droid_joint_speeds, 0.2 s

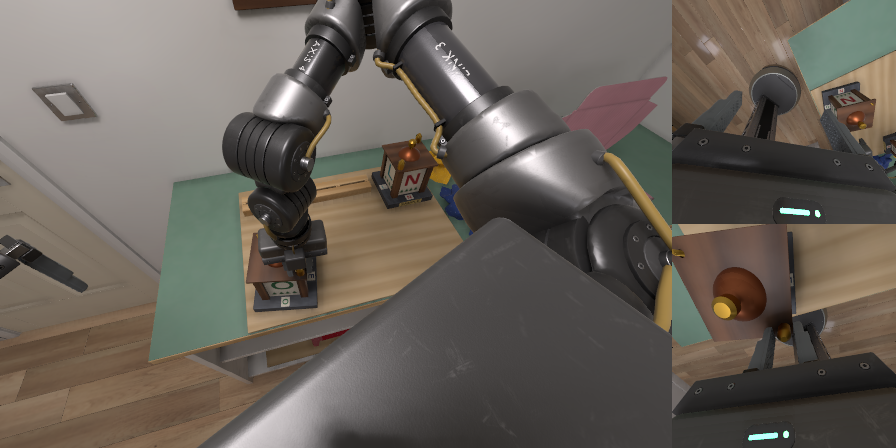R joints 110 14 -117 136 -61 -2 -128, 355 -131 173, 0 0 -100, -42 -91 0, 27. L joints 135 30 -106 134 -67 33 -137, 375 185 361, -1 0 -100, 46 -89 0, 110. Torso joints 812. Base. Head -36 53. Camera 110 -43 659, 48 -35 -80, -59 -81 0

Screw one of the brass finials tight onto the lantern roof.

[0.00, 0.00, 0.00, 0.00, 0.00, 0.00, -0.04, 0.90, 0.00, 0.00, 0.00, 0.00, 0.00, 0.00, 0.00, 0.00, 0.000, 0.000, 0.000, 0.00, 0.00, 0.00]
